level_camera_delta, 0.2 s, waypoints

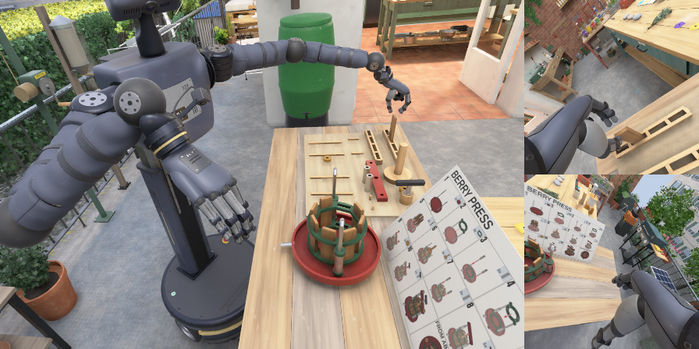R -105 359 376, 0 100 0, 81 0 -58, 96, tips 15 -12 123, 21 106 124, 4 106 125, -13 107 122, -28 104 102. L 496 574 1148, 0 100 0, -99 0 10, 24, tips 15 -27 124, 24 -67 125, 6 -66 125, -10 -40 66, -22 -40 59. Base. Camera 745, -6 59 80, 100 10 0

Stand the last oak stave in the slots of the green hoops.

Rt500500500 L500503500500500500501t500500500i500500500m500500500r500500500l501500500 B500500500
